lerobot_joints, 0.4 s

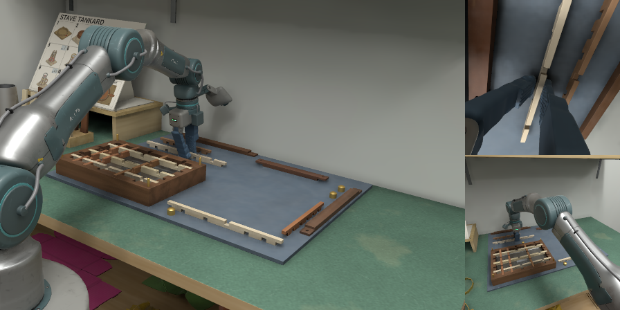R joints -14 56 53 -2 62 105, 775 175 21, 14 0 -99, 99 -1 14, 14. Torso joints 78. Base. Camera -371 -696 506, 80 51 -32, 55 -83 6
{"j1.pos": -13.8, "j2.pos": 56.3, "j3.pos": 52.9, "j4.pos": -2.0, "j5.pos": 62.5, "j6.pos": 104.9, "grip.pos": 15, "t1.pos": 78.1, "forward.pos": 0.0, "left.pos": 0.0, "turn_left.pos": 0.0}

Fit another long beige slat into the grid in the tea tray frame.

{"j1.pos": -13.7, "j2.pos": 56.5, "j3.pos": 52.7, "j4.pos": -1.9, "j5.pos": 62.6, "j6.pos": 104.3, "grip.pos": 0, "t1.pos": 78.1, "forward.pos": 0.0, "left.pos": 0.0, "turn_left.pos": 0.0}
